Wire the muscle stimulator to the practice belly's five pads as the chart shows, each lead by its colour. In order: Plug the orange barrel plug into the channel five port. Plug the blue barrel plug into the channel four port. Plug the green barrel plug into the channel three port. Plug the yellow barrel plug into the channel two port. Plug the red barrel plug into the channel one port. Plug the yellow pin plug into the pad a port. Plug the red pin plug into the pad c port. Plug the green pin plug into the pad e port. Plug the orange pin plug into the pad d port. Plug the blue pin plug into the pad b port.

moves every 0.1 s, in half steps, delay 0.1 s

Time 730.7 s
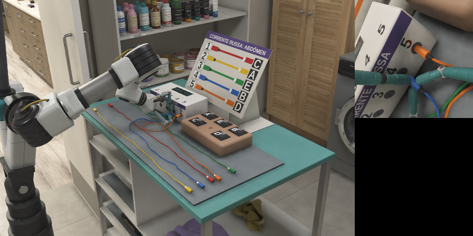C526 R485704662559564548450576459012t500484666i510505667m489505667e466604559

R503500506
R504498507
R506498506
R504498504
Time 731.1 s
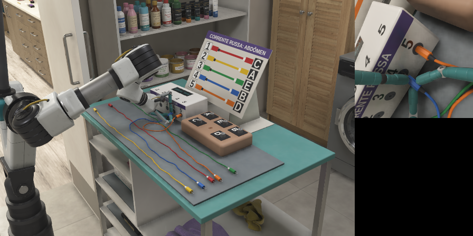C526 R486704663559564548450576459012t500485666i510505667m489505667e466605560

hold
hold
hold
R503496503504498493500
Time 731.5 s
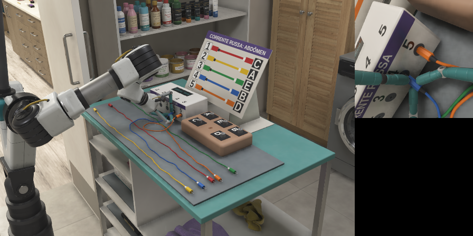C526 R486704664559564548450576459012t500485665i510505667m490505667e466605560

R503494503510498487500
R503492503516498482500
R501490501518500479500
R501486501520500475500e501518516
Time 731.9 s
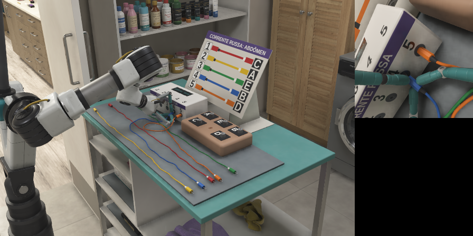C526 R487704664563558552455582463012t500486665i510505667m490505667e466606560

R501484501521500473500
R501484504521500473500t500503500i486493493m514493493
R504486507520500477500t500502500
R508488508514500483500
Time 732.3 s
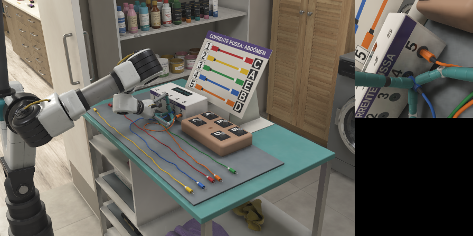C526 R487702664570543557467590473007t500493662i510504667m489504667e467609563

R511490511i485493493m515493493
Rt500502500
Rm515494493
R504492504
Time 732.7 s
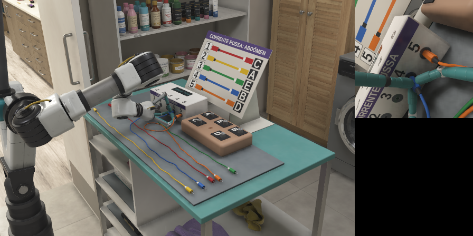C526 R487701665572536559472593477006t500493662i510504667m489504667e467612565

R501494501
R500494500t500502499
Ri484493492
Rt500503499m516494492
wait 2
Rt500502499i486494492m514495492
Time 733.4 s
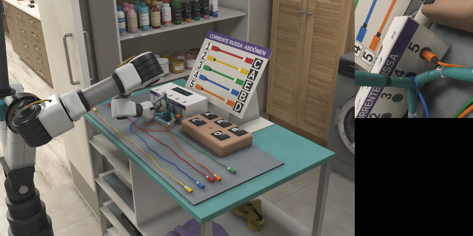C526 R487700664572536559472593477006t500493663i510503668m489503667e467612564

Rt500498501i493498496m508498496
Rt500493504i501503499m500503499
Rt500492504i504505500m497505500
Rt500493503i504505500m497505500
Rt500497501m497503500
Ri503502500m499501500
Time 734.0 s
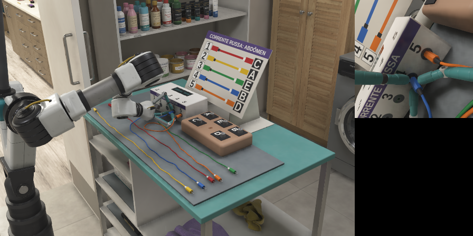C526 R488700665572536559472593477018t500484667i513508667m486508667e467612564

R497502500i503502501
R496504499m501499500e499498504
R492504497e497502506
R490502496
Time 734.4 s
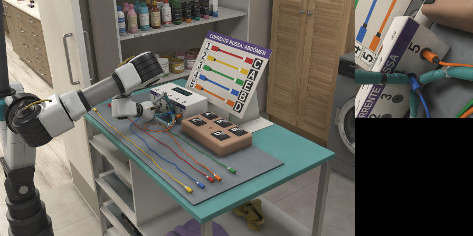C526 R488701665572536559472593477020t500484667i515509667m486508667e467612565

hold
Ri500500501
hold
Ri499499500
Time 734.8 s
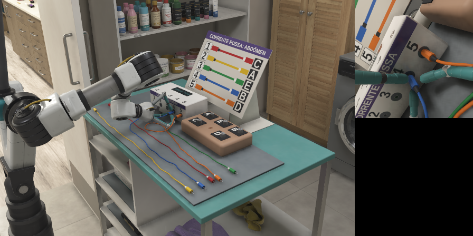C526 R487701664572536559472593477020t500484667i515509668m486508667e467612565

hold
hold
R497498500506500494500t500501500i499499499
R496498501508500489500t500505500i495497499m504498500
hold
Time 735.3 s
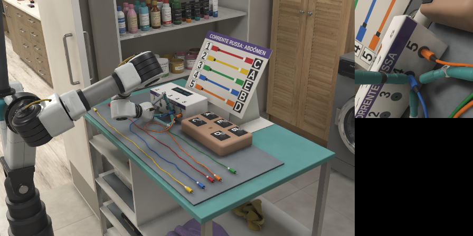C526 R487701664572535559473594478019t500484667i514509668m486508667e467612565

R497498503t500505500i496497500m504498500
R500494503497500503500t500499500i496497500m500500501
R504492504493500510500t500507496i493495496m508495496
R508492508t500514491i485491489m516490489
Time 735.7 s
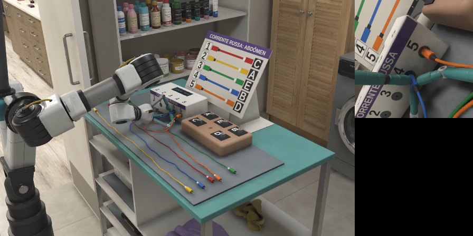C526 R487701664573532560475595480011t500488667i509506668m489507668e467613566

R511494511t500519487i479488484m522487483
R517496514t500517489i480488486m521487485
R520498517e501496499
R520498517
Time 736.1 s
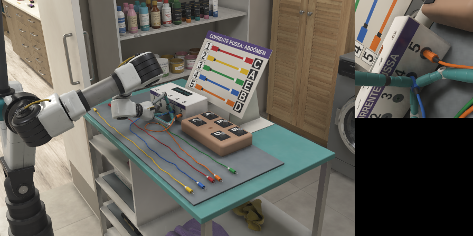C526 R488700665572536559472593478007t500492664i508506665m491507666e467613565

hold
R501498504
R496498499
R494498497
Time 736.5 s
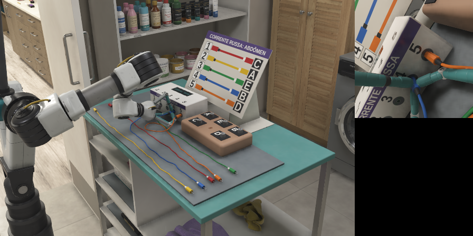C526 R489700665572535559472594478007t500492663i508507665m491507666e466612565

hold
hold
R494498500
hold
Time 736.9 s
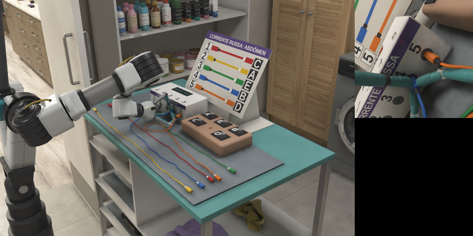C526 R488700665572535559472594478007t500491664i508506666m491507666e467612565

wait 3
Rt500509494i487492491m514491491
Rt500497500i499499498m501498498
Rt500489502i509504501m492503501
Rt500488503i510506502m490505501
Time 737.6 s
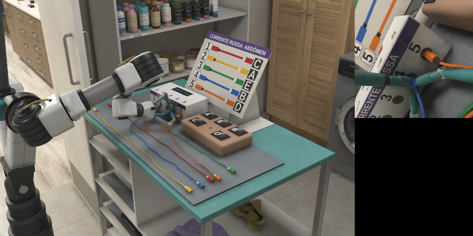C526 R488701665572536559472593478009t500489665i509505666m490506666e467612565

Rt500491503i510506502m490505502
Rt500497501i507504502m496502501
Rm500500501
Rt500501500
